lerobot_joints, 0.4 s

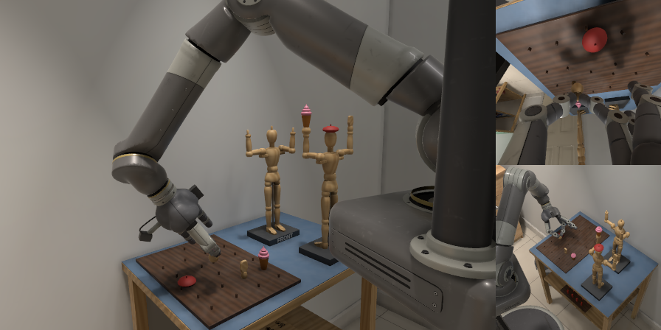R joints -43 48 9 96 -58 79 49, 466 280 111, 9 -57 -82, 100 6 7, 1, tips 0 -15 175, 30 96 176, 0 10 178, -30 101 174. Torso joints 792. Camera -278 472 454, 91 -36 -19, -37 -93 -3
{"j1.pos": -42.5, "j2.pos": 48.0, "j3.pos": 8.7, "j4.pos": 95.7, "j5.pos": -58.1, "j6.pos": 78.9, "j7.pos": 48.6, "grip.pos": 1, "thumb_x.pos": 0.0, "thumb_y.pos": -14.7, "thumb_z.pos": 175.4, "index_x.pos": 30.3, "index_y.pos": 95.8, "index_z.pos": 175.8, "middle_x.pos": 0.0, "middle_y.pos": 10.0, "middle_z.pos": 177.9, "ring_x.pos": -30.3, "ring_y.pos": 101.3, "ring_z.pos": 173.6, "t1.pos": 791.7}

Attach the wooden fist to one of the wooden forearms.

{"j1.pos": -39.6, "j2.pos": 37.2, "j3.pos": 8.6, "j4.pos": 97.8, "j5.pos": -59.1, "j6.pos": 86.9, "j7.pos": 38.4, "grip.pos": 0, "thumb_x.pos": 0.0, "thumb_y.pos": -6.6, "thumb_z.pos": 172.3, "index_x.pos": 30.3, "index_y.pos": 94.1, "index_z.pos": 176.4, "middle_x.pos": 0.0, "middle_y.pos": -4.7, "middle_z.pos": 171.5, "ring_x.pos": -30.3, "ring_y.pos": 95.8, "ring_z.pos": 176.2, "t1.pos": 791.4}
